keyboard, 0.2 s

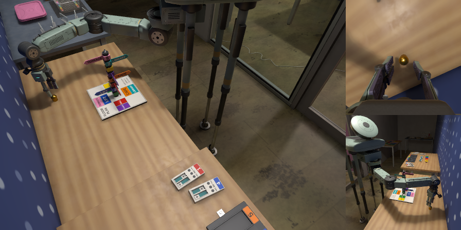R -650 867 922, 2 100 0, -1 0 -100, 50. Base. Camera 944, 0 76 65, 100 0 0

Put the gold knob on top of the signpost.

> a5 f7 s1 q1
